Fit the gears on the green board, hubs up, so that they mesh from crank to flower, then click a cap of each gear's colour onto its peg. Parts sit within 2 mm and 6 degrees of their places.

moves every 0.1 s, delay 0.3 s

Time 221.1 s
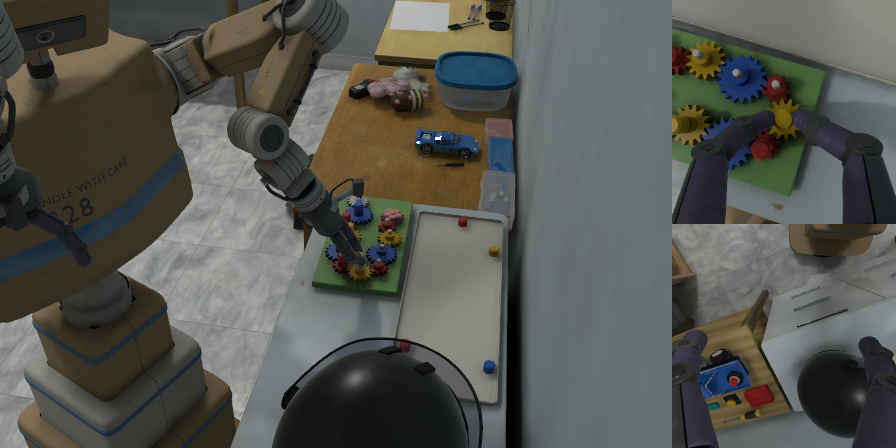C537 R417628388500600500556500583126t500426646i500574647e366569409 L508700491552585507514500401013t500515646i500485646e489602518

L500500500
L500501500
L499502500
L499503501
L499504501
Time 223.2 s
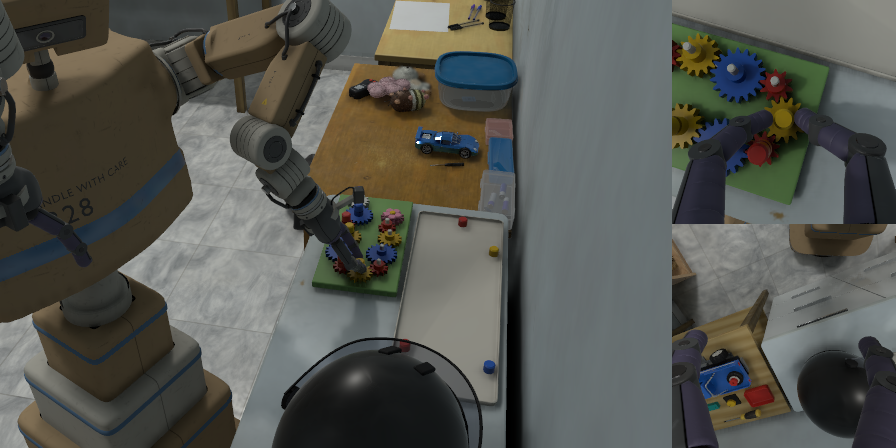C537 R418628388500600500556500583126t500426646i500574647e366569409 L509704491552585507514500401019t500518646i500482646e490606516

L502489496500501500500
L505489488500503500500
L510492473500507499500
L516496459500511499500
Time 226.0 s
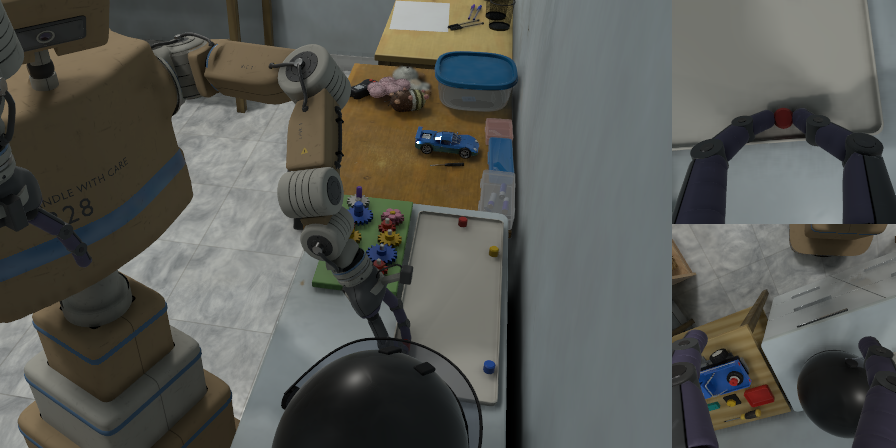C537 R417628387500600500556500583126t500426646i500574647e366569409 L526712450551585486475499403013t500515646i500485646e490624505

L491468547500503500500
L490476559500504500500
L488487565501504500500
L488498563501503501500
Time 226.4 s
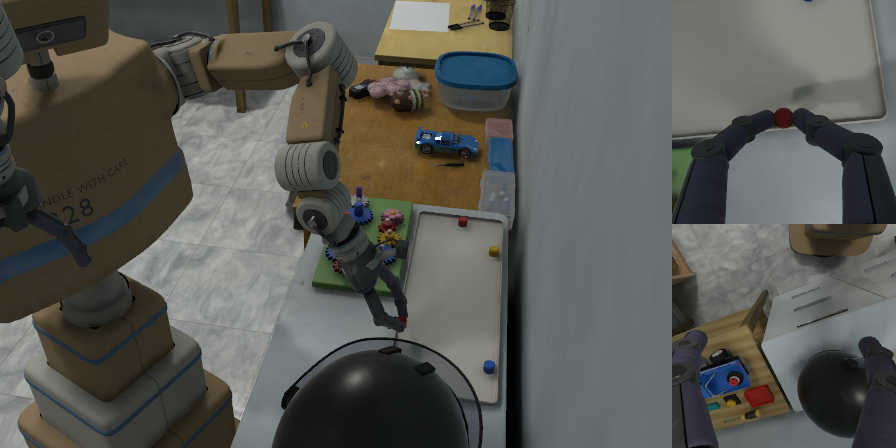C537 R417628387500600500556500583126t500426646i500574647e366569409 L523702461551585484472499404013t500515646i500485646e494615517

L489502558501503501500
L492504545501503501500e505501541
L494504530
L496502515
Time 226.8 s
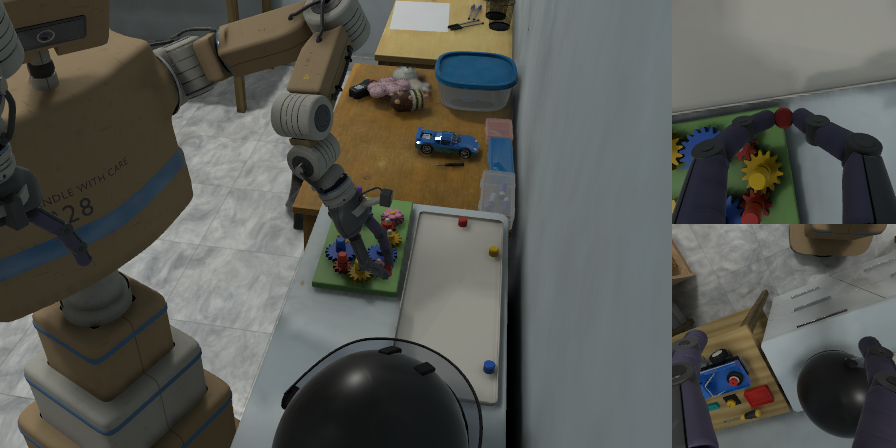C537 R418628388500600500556500583126t500426646i500574647e366569409 L519699487550585481467499406013t500515646i500485646e500611541

hold
L499499501500500500500
hold
hold
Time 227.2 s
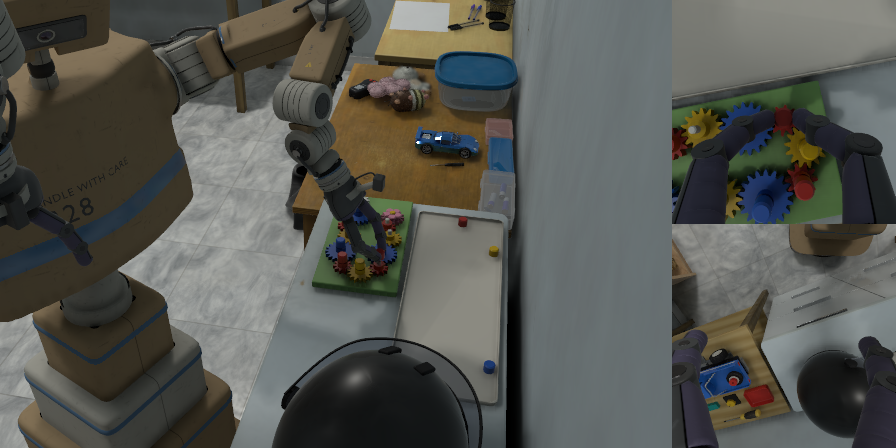C537 R418628388500600500556500583126t500426646i500574647e366569409 L517701495549585481465499406013t500515646i500485646e500611548

hold
L498499501
L497501500
L497503500
L499503500
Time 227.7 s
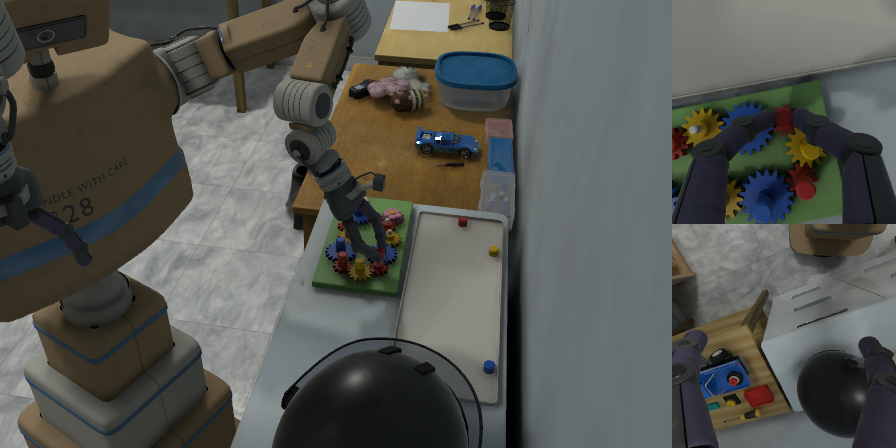C537 R418628388500600500556500583126t500426646i500574647e366569409 L517701495549585481465499406013t500515646i500485646e500611548

L499504501
L499504501
L499504500
L499503500
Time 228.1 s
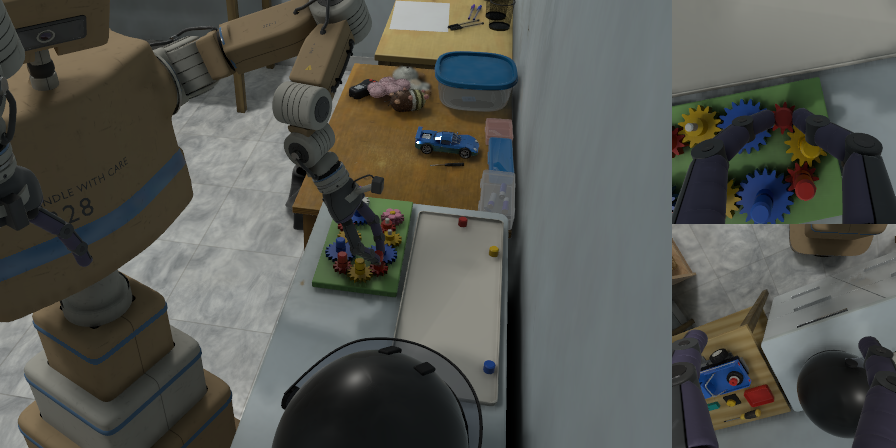C537 R418628388500600500556500583126t500426646i500574647e366569409 L517702495549585481465499406013t500515646i500485646e500612548

hold
hold
L499499501i500511496
L499498501t500497499i500505499
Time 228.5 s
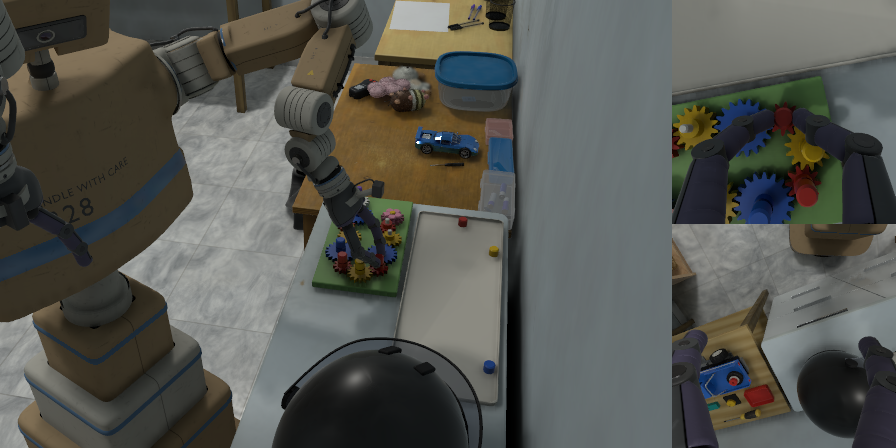C537 R418628388500600500556500583126t500426646i500574647e366569409 L517704495549585481465499406012t500515646i500486646e501613547

L499497501t500501500i500499500
Lt500503500i500497500
L499497500t500504500i500495500
L499495499t500507500i500493500
L503488494500501500500i500495500
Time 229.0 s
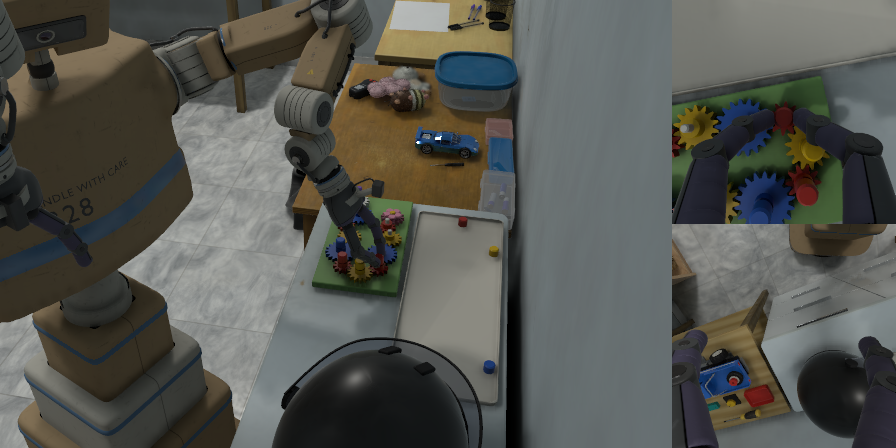C537 R418628388500600500556500583126t500426646i500574647e366569409 L517704495549585481465499406015t500516646i500484647e501613548

L508482487500503500500t500503500
L518479475500506499500
L526480463500508499500
L532487455500509500500e499500480
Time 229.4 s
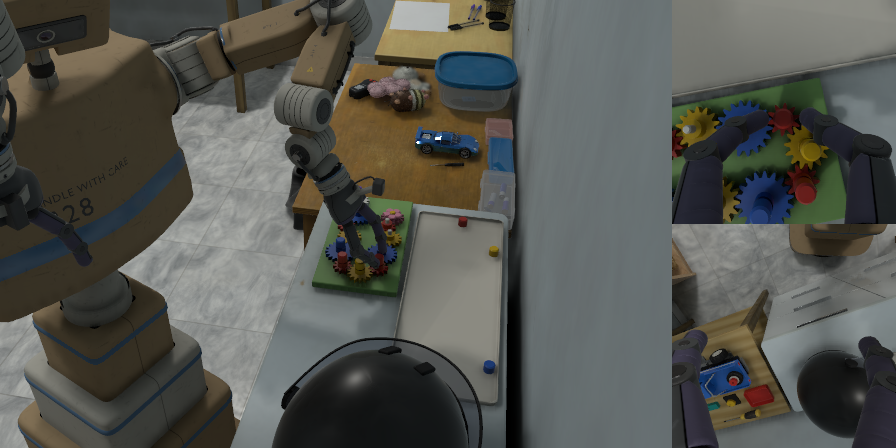C537 R418628388500600500556500583126t500426646i500574647e366569409 L518701493549585480464499407028t500523646i500478647e500611548

L534494451500510500500
L537497449500512499500
L536500450500512499500
L536505450499511499500
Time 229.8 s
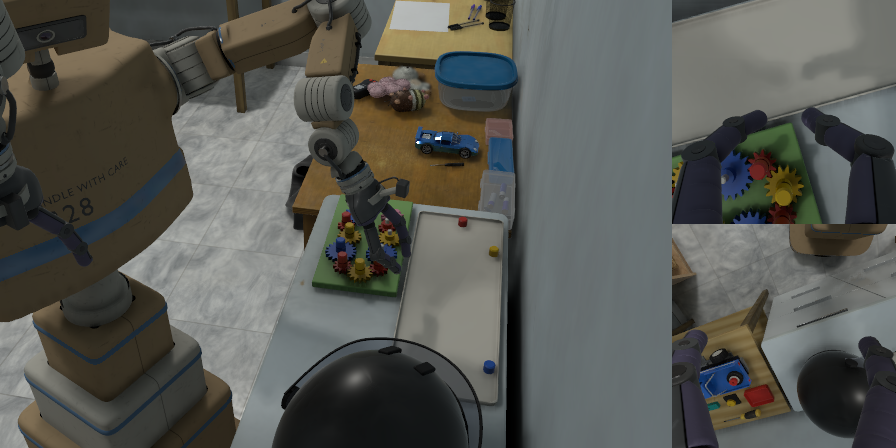C537 R418628388500600500556500583126t500426646i500574647e366569410 L530695477546585476454500411029t500523646i500478647e500611541

L536512450499511499500
L533521454499510499500
L529526460499509499500
L522524469499507499500
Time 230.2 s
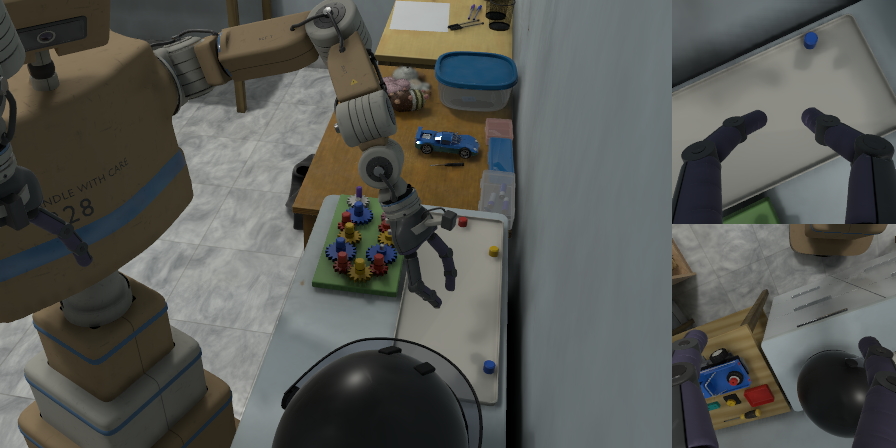C537 R418628388500600500556500583126t500426646i500574647e366569410 L545697456542585469440500420029t500523646i500478647e498619524

L514516480499505498500
L506508489
hold
hold
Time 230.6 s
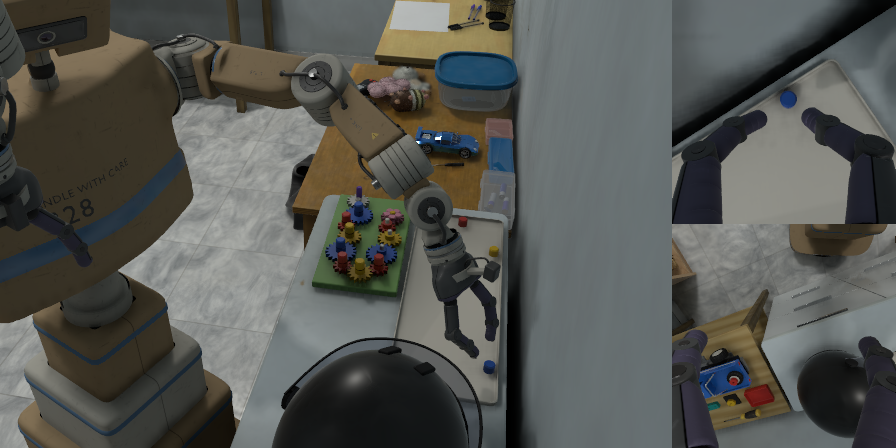C537 R418628387500600500556500583126t500426646i500574647e366569410 L557707441537586464431499427029t500523646i500478647e491635504

hold
L498499502
hold
L497500503500501500500t500494500i500505500
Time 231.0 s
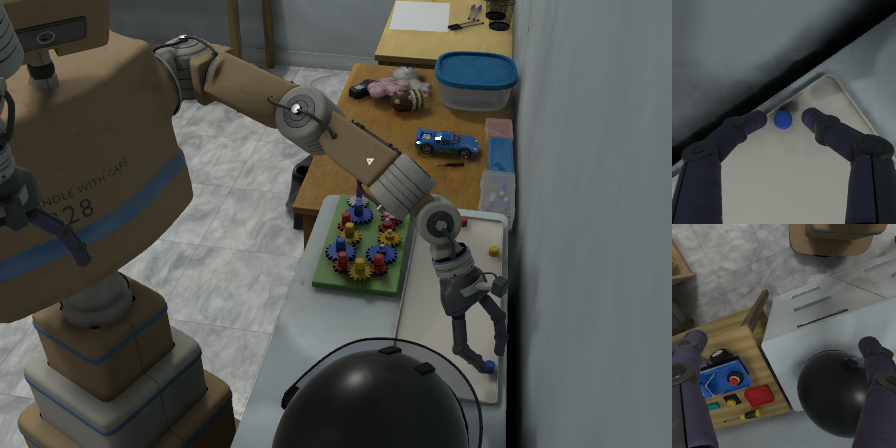C537 R417628388500600500556500583126t500426646i500574647e366569410 L558708438538585463430500428029t500523646i500478647e488639501

L497505504500502500500
L498508504500503500500t500494500i500505500
L498507504t500494500i500505500
L497503503t500494500i500505500
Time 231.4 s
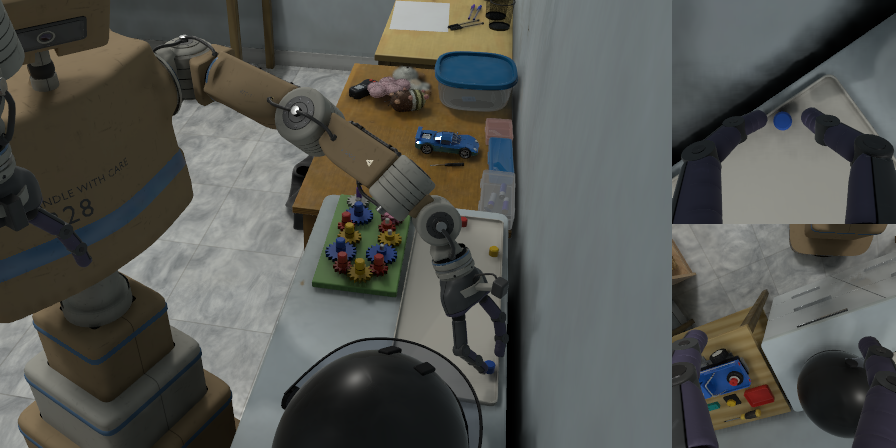C537 R417628387500600500556500583126t500426646i500574647e366569410 L558709438538585463430500429027t500522646i500479647e488639501

L497500503499501500500t500499500i500501500
Lt500496498i500506498
L498500503500500500500t500492496i500511495
Lt500490495i500514494
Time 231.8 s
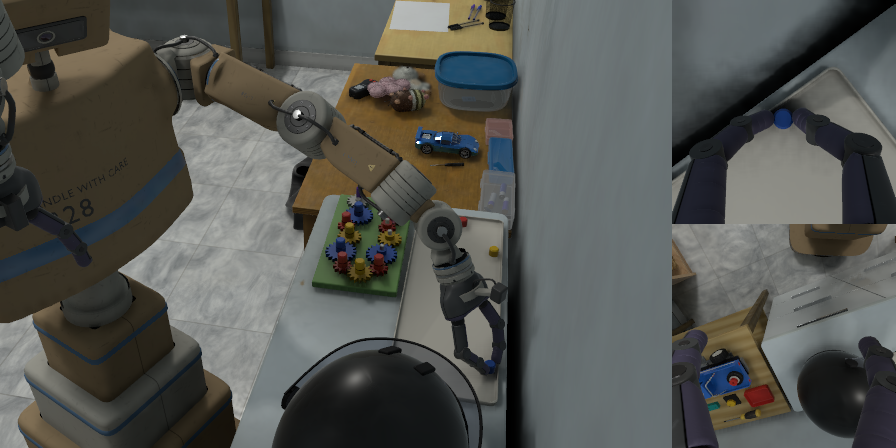C537 R417628388500600500556500583126t500426646i500574647e366569410 L558711438537585462428500431014t500515647i500484647e489641502

hold
L497497504
L494492510
L489485518t500491497
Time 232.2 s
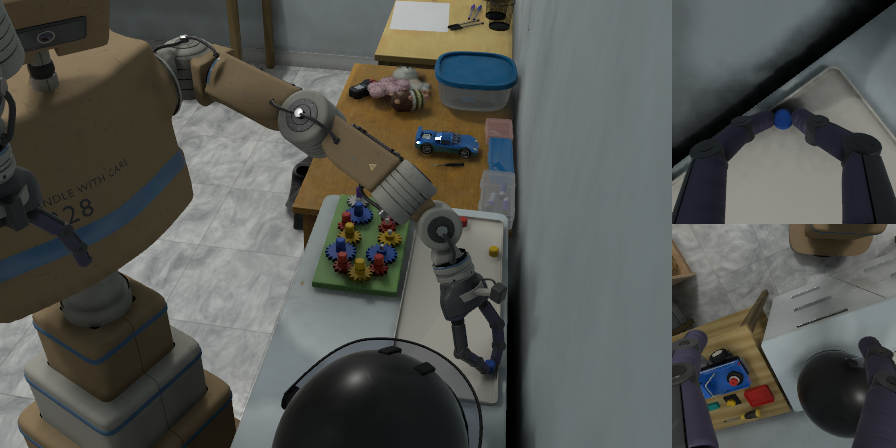C537 R418628387500600500556500583126t500426646i500574647e366569410 L558712439537585462428500431012t500514646i500485646e489641502

L483476529500501500500
L477472538500502500500e523468556
L472472545e519476562
L470477550500502501500e512480562
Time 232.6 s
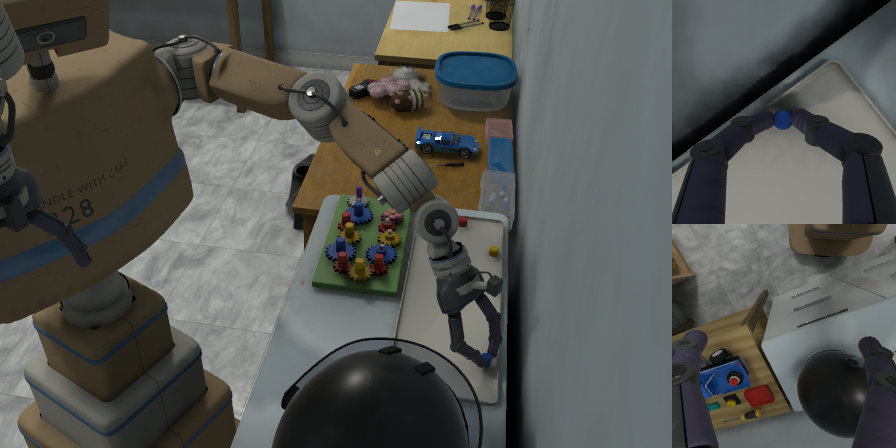C537 R418628387500600500556500583126t500426646i500574647e366569410 L556708443537585462428500431012t500514646i500485646e497630516

L470486551e506486557
L469495552501502502500
L469498553501502501500
L469501552501502501500
